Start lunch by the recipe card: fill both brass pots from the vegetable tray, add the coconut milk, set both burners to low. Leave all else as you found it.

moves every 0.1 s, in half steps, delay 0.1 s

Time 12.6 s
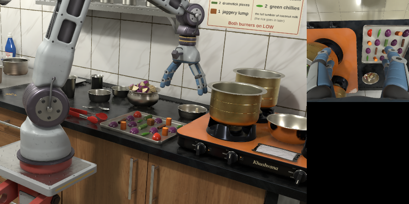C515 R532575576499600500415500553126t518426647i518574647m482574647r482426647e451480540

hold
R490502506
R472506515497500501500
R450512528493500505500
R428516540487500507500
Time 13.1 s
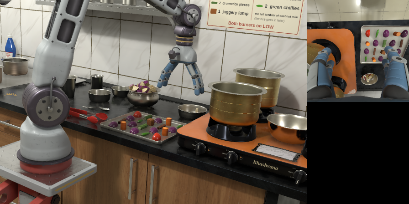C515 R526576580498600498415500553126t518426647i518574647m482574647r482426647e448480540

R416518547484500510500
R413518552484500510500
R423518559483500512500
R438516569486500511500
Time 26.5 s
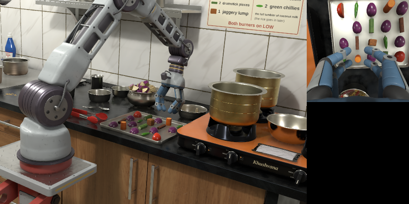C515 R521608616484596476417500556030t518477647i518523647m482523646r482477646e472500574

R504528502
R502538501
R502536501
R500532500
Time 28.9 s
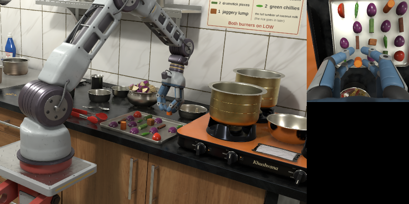C515 R521607616484596476417500556014t518485647i518515647m482517648r482483648e472500574

hold
Rr500508497
Rm500492497
R504492497r500509497
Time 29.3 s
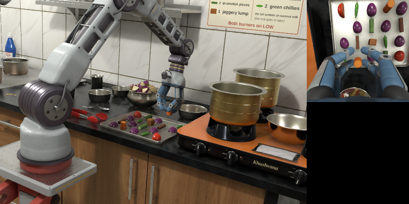C515 R521607616484596476417500556014t518485647i518515647m482517647r482483647e472500574

R509474491m500491497
R518450482
R530426472503498499500r500510497
R540412462m500491496
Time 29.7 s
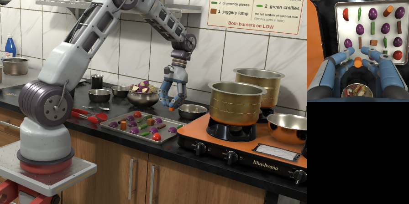C515 R525597612484596477417500556014t518485647i518515647m482516647r482483647e471497570

R545410456503498499500m500490496r500511496
R549414453503498499500
R553416448502498496500
R557420446r500511496
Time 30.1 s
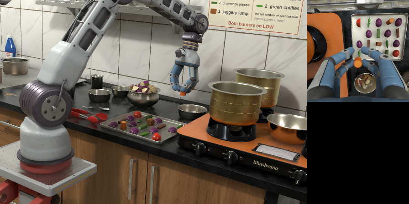C515 R536579602486597479416500555014t518485647i518515647m482516647r482483647e470493562

R560426443503500499500m500489496r500512496
R565432439503500499500
R567440433501498498500
R570452432501498498500
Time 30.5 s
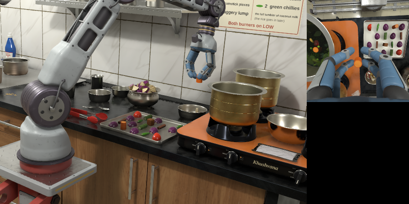C515 R549564589487597481416500554014t518485647i518515647m482516647r482483647e475493556

R575468428501498498500m500488496r500513495
R577490427502498496500
R576518429
R569546434501500498500r500514495
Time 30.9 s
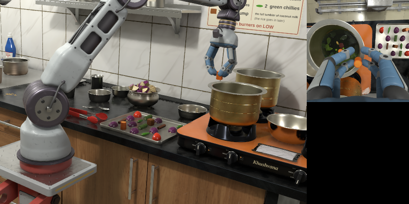C515 R565561574489598482415500553014t518485647i518515647m482517647r482484647e484498551

R558572447m500487495
R543578459
R526570475r500514495
R514548485
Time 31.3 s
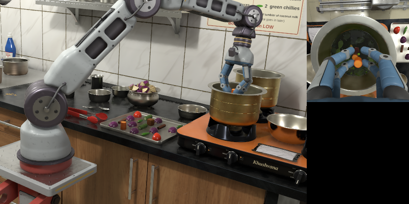C515 R574576565488598482416500554014t518485647i518515647m482517647r482484647e492503548

R507522495m500486495r500515495
hold
hold
Rm500485495r500515494
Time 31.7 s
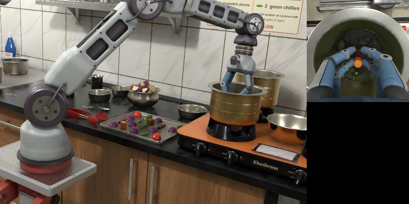C515 R575579564489598482416500554014t518485647i518515647m482517647r482484647e492504548

hold
Rm500485494
Rr500516494
Rt500496500i500504500m500488495r500512495
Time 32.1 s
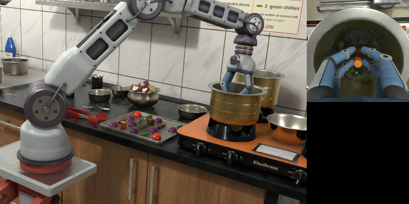C515 R575579564489598482416500554014t518485647i518515647m482517647r482484647e492504548

R500496500t500493500i500507500m500492495r500508495
Rt500490500i500510500m500497496r500503496
R500496500t500491500i500510500m500501496r500498496
R500498500t500494500m500503498r500497498
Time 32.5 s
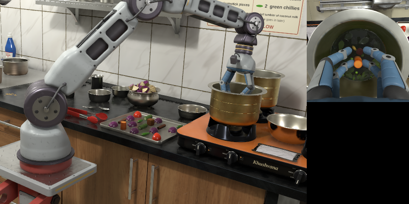C515 R575578564489598482416500554033t518475647i518524647m482518644r482483644e492504548

R500494500m500505499r500495499
R497482501m500506501r500494501
R496462500m500507503r500493503
R481440506m500506503r500494503
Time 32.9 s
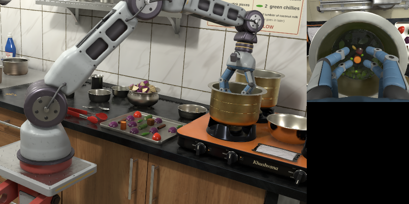C515 R575574564489598482416500554039t518472647i518528647m482524645r482476645e491503548

R462422512t500501500i500499500
R434428520499500502500t500504500i500496500m500498501r500502501
R413452525t500504499i500495499m500496499r500504499
R399478532t500507498i500490498m500490498r500510498
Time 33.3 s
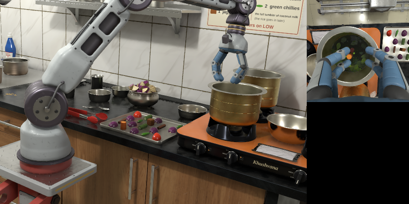C515 R562561568489598482416500553033t518475647i518525647m482525647r482475647e480494548

R395496534496502503500t500501500i500499500m500498500r500501500
R395512534t500503500i500497500m500497500r500503500
R396524533t500498501i500503501m500503501r500497501
R397530531499500502500
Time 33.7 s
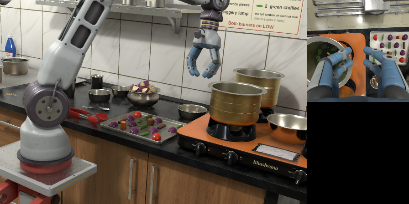C515 R540562575488597480416501554026t518479646i518521646m482521646r482479646e463486547

R398538533498502504500
R401542533498502504500
R403546532
R406550531498500504500
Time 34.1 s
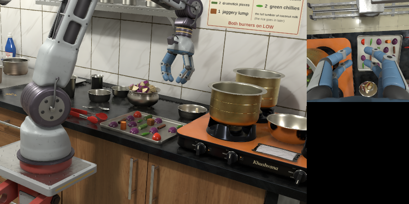C515 R519571582487597479416501555030t518477647i518523647m482523646r482477646e452481546

R407554529498502504500
R409558530
R410560528499502502500
R412564527
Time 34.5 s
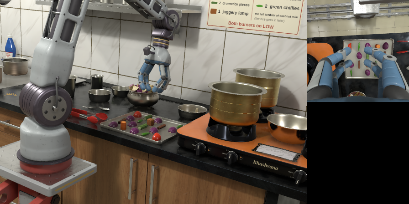C515 R499583589485596477417500556030t518477647i518523647m482523646r482477646e445480547

R417568527498500504500
R422574525
R427580524499502502500
R444572517
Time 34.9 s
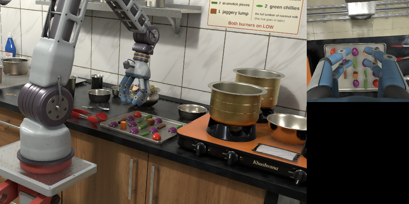C515 R482599594484596476417500556030t518477647i518523647m482523646r482477646e444481552

R468562511
R485538503
R495516502
hold
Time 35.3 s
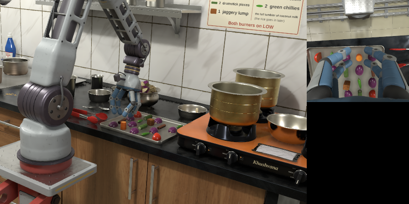C515 R477608595484596476417500556030t518477647i518523647m482523646r482477646e446482556

R500500500
hold
hold
R500502500
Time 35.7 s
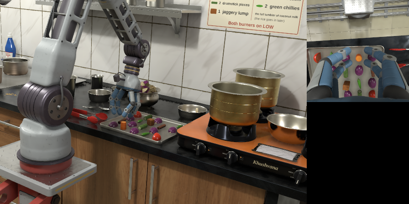C515 R477608595484596476417500556030t518477647i518523647m482523646r482477646e446482556

R497512501
R496526500
R496534500
R498538499
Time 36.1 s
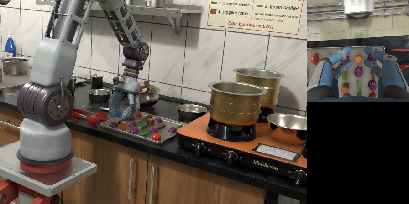C515 R477612595484596476417500556030t518477647i518523647m482523646r482477646e448483559

R500532500
R500524500t500502500i500498500m500499500r500501500
R500514500t500505500i500495500m500496500r500504500
R500508500t500505500
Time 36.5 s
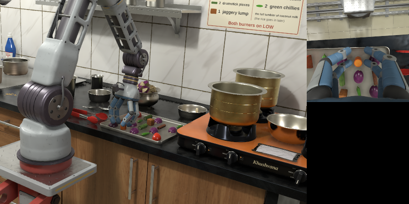C515 R477618595484596476417500556026t518479647i518521647m482522646r482478646e450485562

R500504500t500505500i500495500m500496500r500504500
Rt500504500i500496500m500496500r500504500
Rm500496500r500504500
Rt500503499i500495499m500495499r500505499
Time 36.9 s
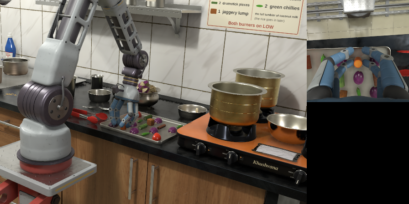C515 R477618595484596476417500556016t518484647i518516647m482518647r482482647e450485562

Rt500506498i500491497m500491497r500509497
R498498499
R498488499t500505498i500493497m500490496r500511496
R500476500t500496501i500506502m500498500r500502500
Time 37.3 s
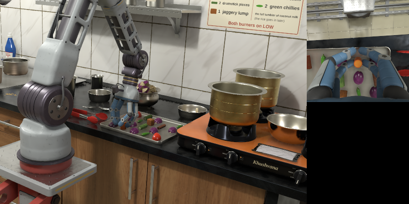C515 R476617595484596476417500556001t518490645i518508644m482517646r482483646e450485562

R502462501t500495502i500507503m500497501
R500454500r500503500
R500458500m500496500r500504500
R500470500m500495499r500505500
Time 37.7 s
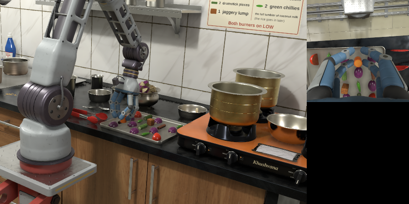C515 R476609595484596476417500556013t518485646i518514647m482517648r482482647e446482557

R500484500r500505499
Rm500495498r500506498
Rm500494498
Rm500494497r500506498
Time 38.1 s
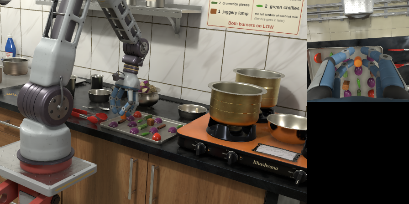C515 R476607595484596476417500556013t518485646i518514647m482517648r482483648e445482556

Rr500507498
Rm500493497
Rr500507497
Rr500508497
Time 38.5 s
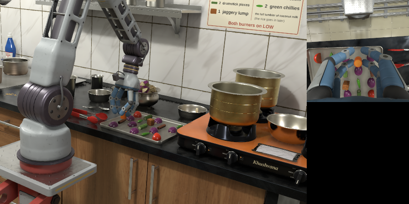C515 R476607595484596476417500556013t518485646i518514647m482517647r482483648e445482556

Rm500492497
Rr500508497
R508490497m500491497
R522474493r500509497
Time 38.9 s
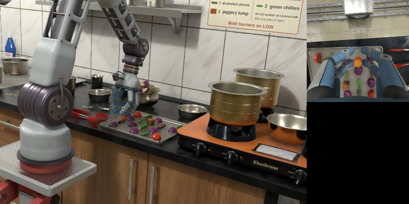C515 R477606595484596476417500556013t518485646i518515647m482517647r482483647e445482555

R542454488503498499500
R561434482m500490497
R572422478r500510496
R577420476501500498500
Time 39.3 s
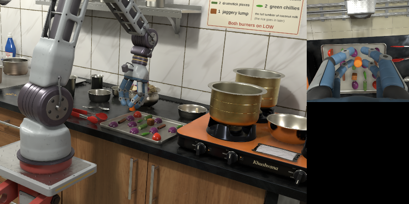C515 R489593592484596477417499556013t518485646i518515647m482517647r482483647e444480549

R580422475
R581424474501498498500m500489496r500510496
R583428473501498498500
R586430472502498496500m500488496r500511496
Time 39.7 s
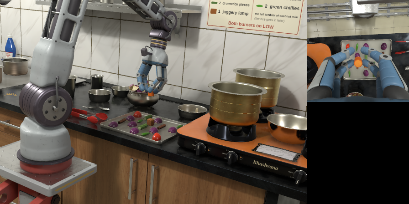C515 R506577586485597479417499555013t518485646i518515647m482517647r482484647e446480545

R588434473
R588436473501498498500
R592442473m500487496
R596446470501500498500r500512496
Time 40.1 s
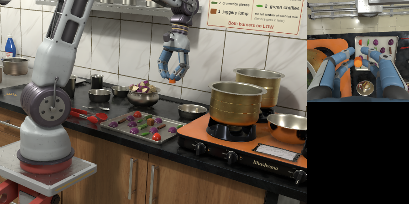C515 R525563580486597480416499554013t518485646i518515647m482517647r482484647e454482545

R599456469502500496500
R602464467502498496500m500487495
R606482468r500513496
R608500468501498498500m500486495
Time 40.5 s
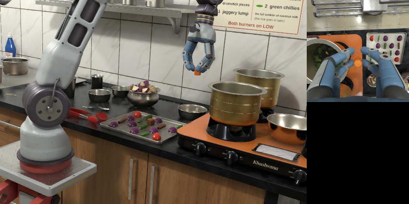C515 R547556573488598481416500554013t518485646i518515647m482516647r482483647e468487547

R603522469
R596544470501500498500m500486495r500514495
R584568475501500498500
R569584479
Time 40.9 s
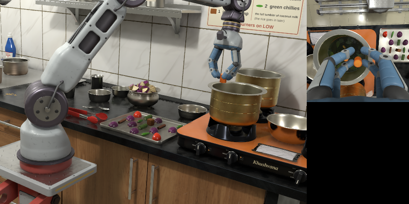C515 R567564567488598482415499553013t518485646i518515647m482516647r482483647e485498548

R553582484m500486494r500515494
R534568490
R519544494m500485494
R505520498r500516494
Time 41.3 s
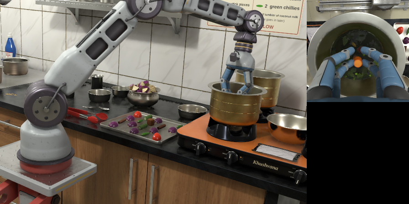C515 R575578564489598482415500553013t518485646i518515647m482516647r482484647e492504548

hold
hold
Rm500484494
hold
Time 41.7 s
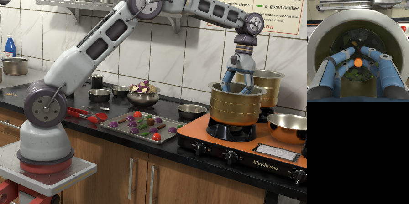C515 R575579564489598483415500553013t518485646i518515647m482517647r482484646e492504548

hold
Rm500483494
Rt500496500i500504500m500487494r500512495
R500500500t500493500i500508500m500491495r500508496
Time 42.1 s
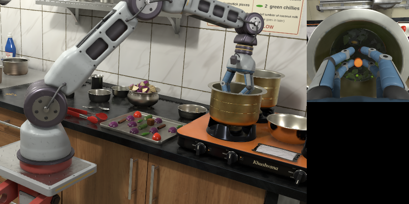C515 R575579564489598483415500553014t518485647i518515647m482517647r482484646e492504548

Rt500490500i500510500m500496495r500503496
R499500502t500490500i500510500m500500496r500498497
R497498501i500507500m500502497r500497498
R497494501m500504499r500495499
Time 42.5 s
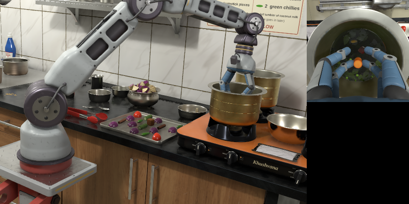C515 R575578564489598482415500553037t518473647i518526647m482518643r482481644e492504548

R496484503m500505501r500495501
R489466508m500508503r500493502
R474446516500502500500m500507503r500494503
R458426526r500495502
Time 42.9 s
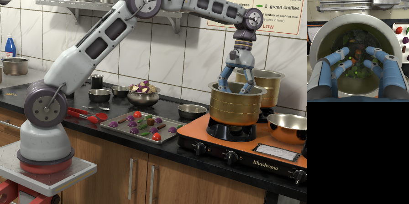C515 R572572566489598482416500554040t518472647i518528647m482525645r482475645e490501548

R442424535499506502500t500503500i500496500m500499501r500501501
R427436546499508502500i500496499
R417460554498510504500t500506499i500491498m500492499r500509498
R410484558498510504500t500502500i500499500m500499500r500502500
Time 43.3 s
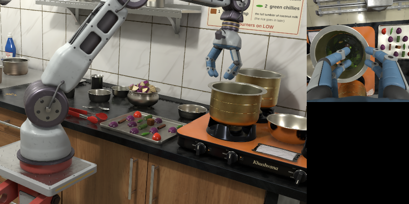C515 R558558575487598482418500558032t518475646i518523646m482524646r482476646e478494550

R409508559496510503500t500502500i500498500m500498500r500502500
R410524558496510503500t500499501i500502501m500502501r500497501
R413540557498510504500
R417550554501510503500
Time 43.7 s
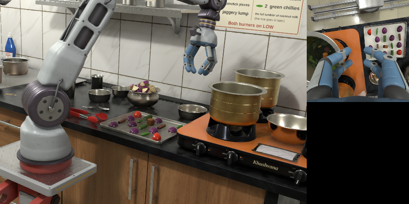C515 R539563588484597481423500564031t518476647i518523646m482523646r482477646e467489553

R420558551499510502500i500501500
R424564549498510504500
R427570546498510504500
R431574543499510502500
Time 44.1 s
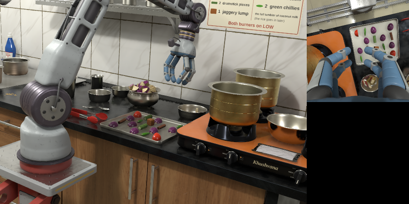C515 R522576598481596481428500569032t518476647i518524646m482524647r482476646e462487556

R434578543499510502500
R438582543498510504500
R443586538498510504500
R447590534499508502500
